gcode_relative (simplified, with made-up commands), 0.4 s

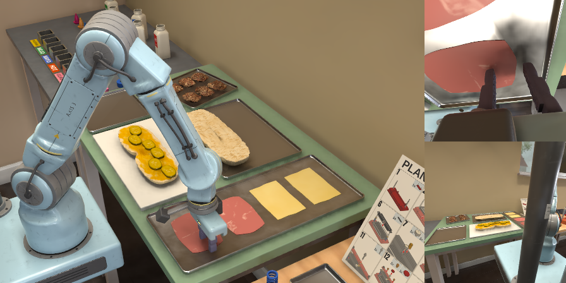R 346 -229 906, 0 3 -100, -1 -100 -3, 36. Base. Camera -65 -1098 1787, 38 75 -55, 88 -48 -4

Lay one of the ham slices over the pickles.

G91 G1 X-1.0 Y0.0 Z-6.0
